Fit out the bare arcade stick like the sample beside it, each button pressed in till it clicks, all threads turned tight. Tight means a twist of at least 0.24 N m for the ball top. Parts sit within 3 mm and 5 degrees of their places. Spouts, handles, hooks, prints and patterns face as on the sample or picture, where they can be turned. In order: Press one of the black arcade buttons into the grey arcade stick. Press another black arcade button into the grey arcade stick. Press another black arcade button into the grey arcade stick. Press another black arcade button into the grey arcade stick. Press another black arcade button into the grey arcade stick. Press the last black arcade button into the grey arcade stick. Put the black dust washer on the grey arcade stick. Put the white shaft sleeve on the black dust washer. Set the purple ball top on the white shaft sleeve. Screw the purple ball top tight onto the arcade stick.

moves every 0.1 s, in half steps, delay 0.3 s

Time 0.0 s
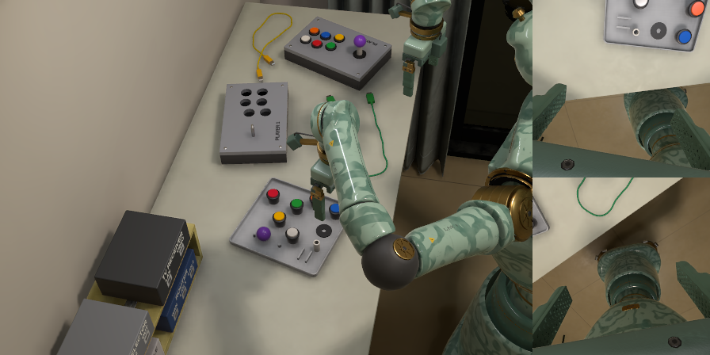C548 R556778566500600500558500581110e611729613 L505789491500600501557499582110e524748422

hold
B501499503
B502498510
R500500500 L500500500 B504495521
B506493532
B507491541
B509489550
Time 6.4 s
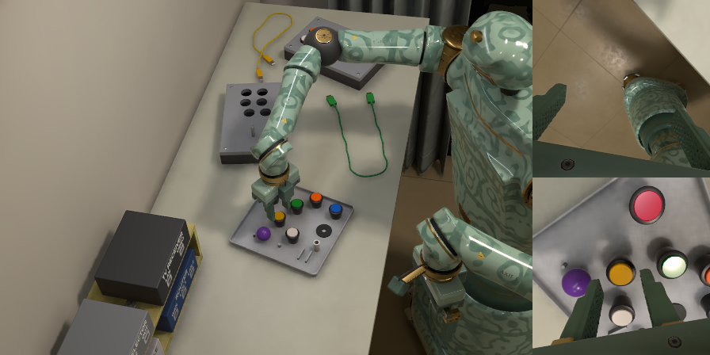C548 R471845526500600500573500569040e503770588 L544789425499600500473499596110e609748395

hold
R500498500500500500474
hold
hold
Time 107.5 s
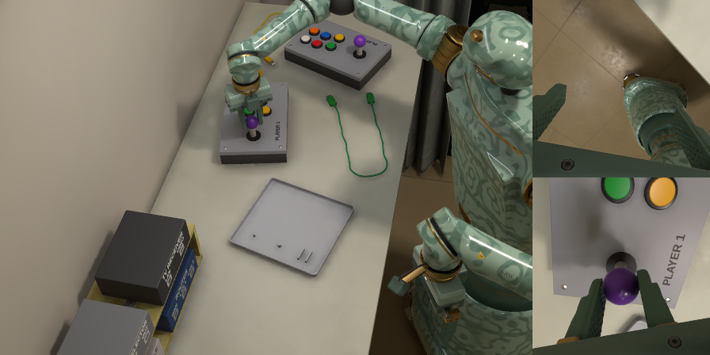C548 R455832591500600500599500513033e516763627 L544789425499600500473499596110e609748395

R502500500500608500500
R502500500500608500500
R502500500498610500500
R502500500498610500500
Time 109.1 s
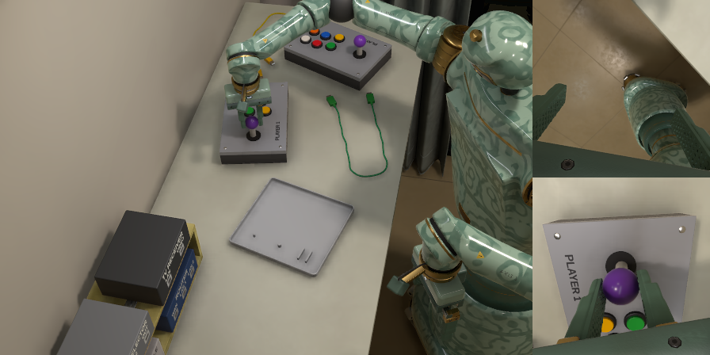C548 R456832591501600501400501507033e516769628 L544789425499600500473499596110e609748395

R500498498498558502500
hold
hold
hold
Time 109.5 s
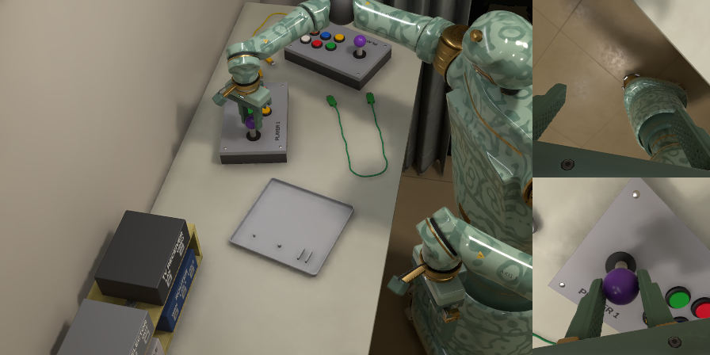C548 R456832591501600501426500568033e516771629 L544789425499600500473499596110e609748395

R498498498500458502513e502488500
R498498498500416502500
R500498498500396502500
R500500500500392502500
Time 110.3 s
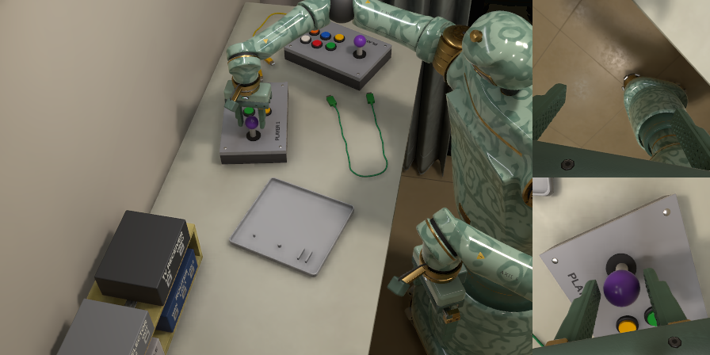C548 R455832591500600500400500501046e516769628 L544789425499600500473499596110e609748395

R500498500500390502500
R502498500500392502500
R502498500500392500500
R500500500500390500500e501486496
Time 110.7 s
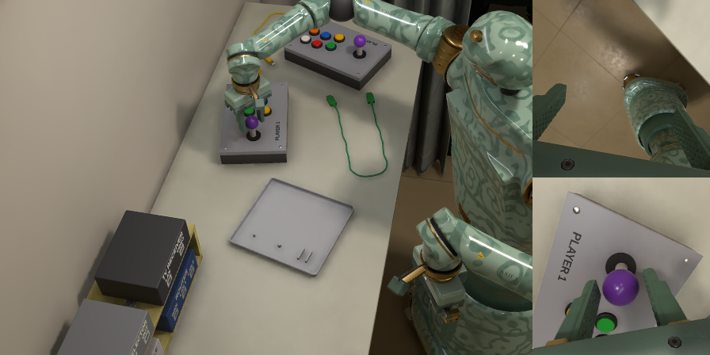C548 R455832591501600500433501426046e516767628 L544789425499600500473499596110e609748395

R500500500500390502500
R502498500500392502500
R502500500502392500500
R500498500502390500500
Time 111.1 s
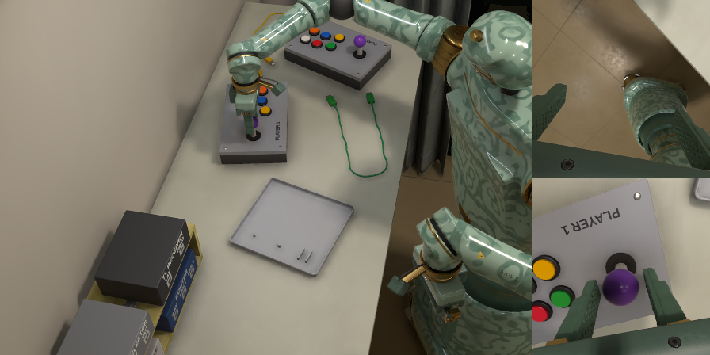C548 R455832591500600500509500400046e516765628 L544789425499600500473499596110e609748395

R500498500500390500500
R502498502500390500500
R502498502500392500500
R500500500500392500500
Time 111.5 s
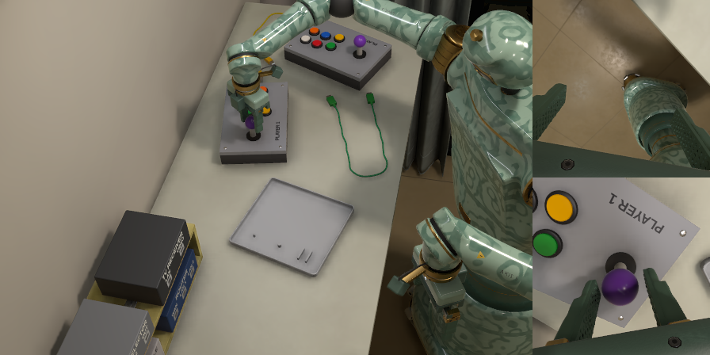C548 R455832591500600501580500440046e516764627 L544789425499600500473499596110e609748395

R500500500500390500500
R502498500500392500500
R502498500500396500500
R500498500500412500477
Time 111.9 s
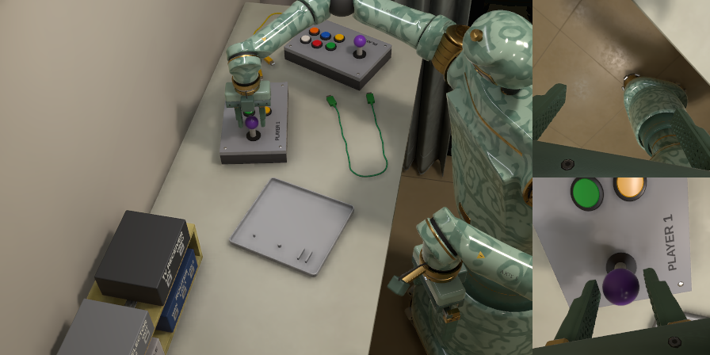C548 R455832591500600501598499518046e516763627 L544789425499600500473499596110e609748395

R500500500500484500500
R502500500500560500500e502494500
R500500500500598500500
R500500500500608500500
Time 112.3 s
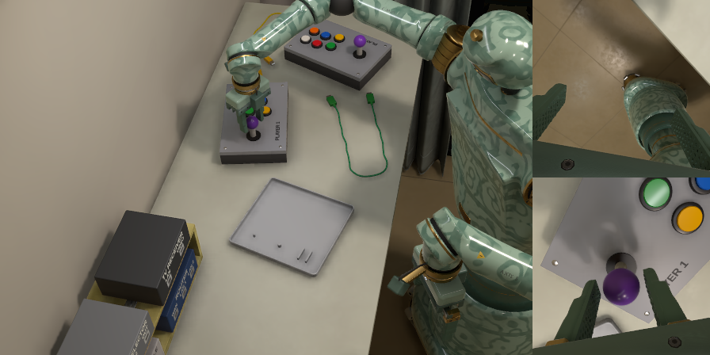C548 R456832591501600501566499575034e516763627 L544789425499600500473499596110e609748395

R500500500500610500500
R500500500500610500500
R500500500500608500500
R500500500498608500500
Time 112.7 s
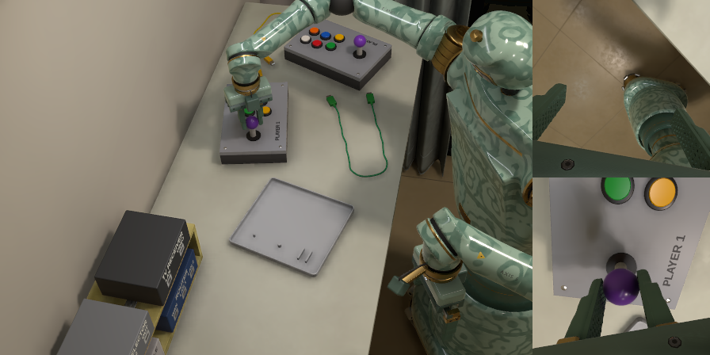C548 R455832591500600501599499512033e516763627 L544789425499600500473499596110e609748395

R500500500498610500500
R502500500500610500500
R502500498498610500500
R500500498498610500500
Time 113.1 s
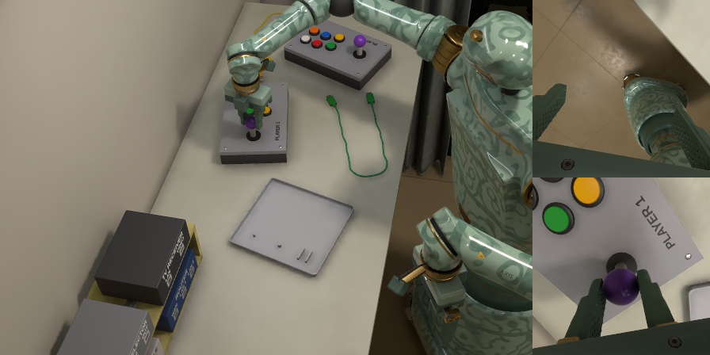C548 R455832591500600501583500444033e516764627 L544789425499600500473499596110e609748395

R500500498498608500500
R500500498498610500500
R502500498498610500500e502500502
R502500498498608500500
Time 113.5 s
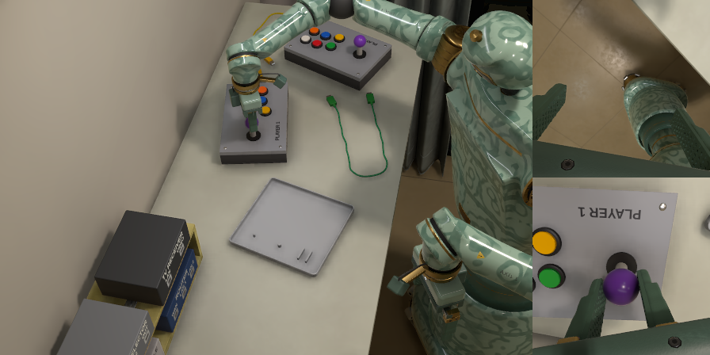C548 R455832591500600501513501401033e516766628 L544789425499600500473499596110e609748395

R500500498498610500500
R500500498498610500500
R500500498498610500500
R500500498498608500500
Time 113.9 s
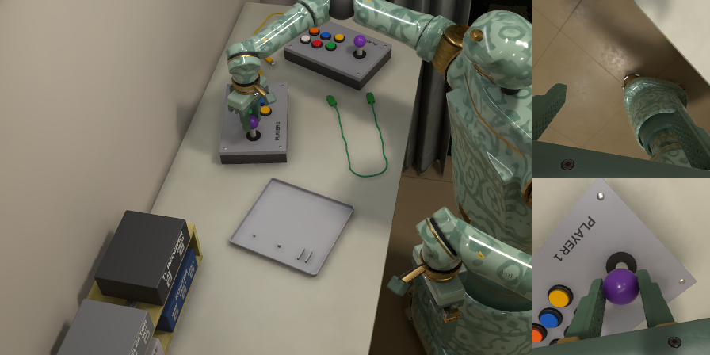C548 R455832591501600501428501431033e516767628 L544789425499600500473499596110e609748395

R500500498498608502500
R500500498498608502500
R500500498498606500500
R500500498500594500500
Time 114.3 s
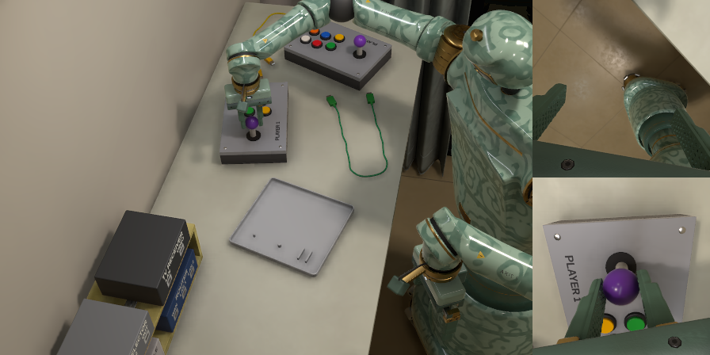C548 R456832591501600501400501507033e516769628 L544789425499600500473499596110e609748395

R500500498500556502500
R500500498500520502500
hold
hold
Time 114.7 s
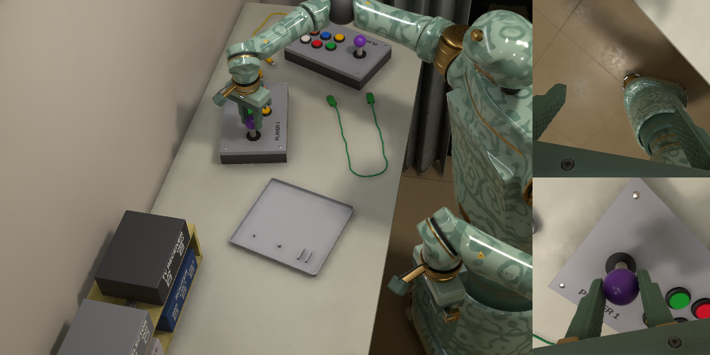C548 R456832591501600501426500568033e516771628 L544789425499600500473499596110e609748395

R500500498500458502513
R500500498500414502500
R500500498500396502500
R500498500500392500500e500484498
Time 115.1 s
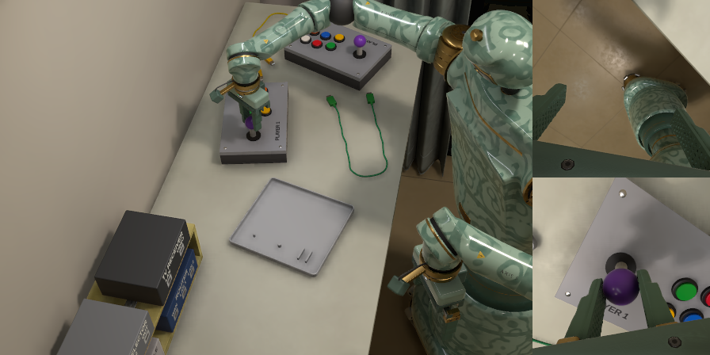C548 R456832591501600501430500572033e516771629 L544789425499600500473499596110e609748395

R500498502500390500500
R500498502500390502500
R502498500500390502500
R502498500502392500500
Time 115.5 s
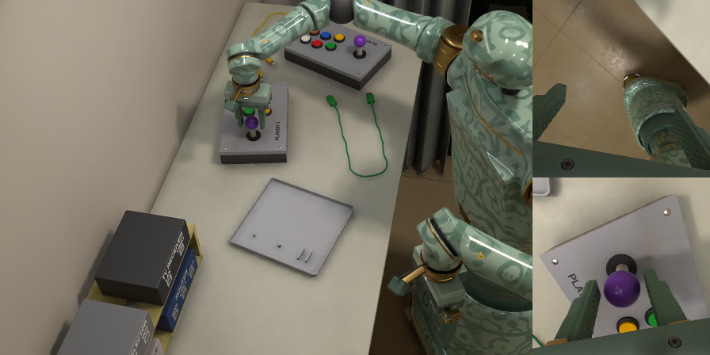C548 R455832590501600500401501511046e516769628 L544789425499600500473499596110e609748395

R502500500502392500500
R500500500500390500500
R500498500500390500500
R500498500500392502500
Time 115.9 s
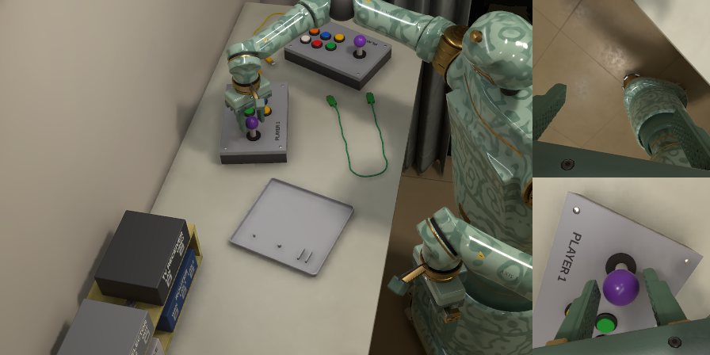C548 R456832591500600501425501434046e516767628 L544789425499600500473499596110e609748395

R502498500500392502500
R502500500500390500500
R500500500500390500500e497488494
R500498500500390500500
